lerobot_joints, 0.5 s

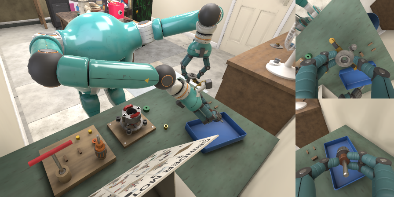R joints 133 39 -89 81 90 -32 109, 646 167 127, 41 68 -60, 85 -52 0, 13, tips 0 -18 129, 12 12 132, -12 11 131. L joints 132 86 -73 111 -67 101 113, 462 248 158, 0 -1 -100, 57 82 0, 35, tips 0 26 146, 12 -25 146, -12 -26 147. Torso joints 316. Base. Camera 854 -263 526, -62 45 -65, 54 84 7
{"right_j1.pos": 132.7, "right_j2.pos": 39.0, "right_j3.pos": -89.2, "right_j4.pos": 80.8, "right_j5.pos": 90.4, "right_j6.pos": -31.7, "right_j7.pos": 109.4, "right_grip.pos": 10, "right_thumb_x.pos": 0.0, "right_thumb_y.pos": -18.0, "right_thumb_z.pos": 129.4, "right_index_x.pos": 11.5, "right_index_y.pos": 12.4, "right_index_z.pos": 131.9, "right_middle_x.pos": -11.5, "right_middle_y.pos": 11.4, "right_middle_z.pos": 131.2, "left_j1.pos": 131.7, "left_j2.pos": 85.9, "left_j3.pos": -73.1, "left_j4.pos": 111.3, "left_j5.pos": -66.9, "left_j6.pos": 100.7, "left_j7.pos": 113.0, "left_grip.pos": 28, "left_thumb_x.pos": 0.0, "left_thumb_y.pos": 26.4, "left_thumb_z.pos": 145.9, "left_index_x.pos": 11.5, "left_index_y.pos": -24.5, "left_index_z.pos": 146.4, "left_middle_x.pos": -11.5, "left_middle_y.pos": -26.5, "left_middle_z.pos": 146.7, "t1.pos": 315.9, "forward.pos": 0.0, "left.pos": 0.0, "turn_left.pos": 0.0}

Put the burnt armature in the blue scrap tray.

{"right_j1.pos": 129.7, "right_j2.pos": 36.2, "right_j3.pos": -91.0, "right_j4.pos": 78.4, "right_j5.pos": 83.3, "right_j6.pos": -24.3, "right_j7.pos": 113.7, "right_grip.pos": 0, "right_thumb_x.pos": 0.0, "right_thumb_y.pos": -5.8, "right_thumb_z.pos": 122.9, "right_index_x.pos": 11.5, "right_index_y.pos": 0.0, "right_index_z.pos": 124.5, "right_middle_x.pos": -11.5, "right_middle_y.pos": 0.1, "right_middle_z.pos": 124.2, "left_j1.pos": 131.7, "left_j2.pos": 85.9, "left_j3.pos": -73.1, "left_j4.pos": 111.4, "left_j5.pos": -66.8, "left_j6.pos": 100.7, "left_j7.pos": 113.0, "left_grip.pos": 16, "left_thumb_x.pos": 0.0, "left_thumb_y.pos": 14.8, "left_thumb_z.pos": 142.9, "left_index_x.pos": 11.5, "left_index_y.pos": -16.3, "left_index_z.pos": 144.3, "left_middle_x.pos": -11.5, "left_middle_y.pos": -18.0, "left_middle_z.pos": 144.7, "t1.pos": 316.4, "forward.pos": 0.1, "left.pos": 0.0, "turn_left.pos": 0.0}
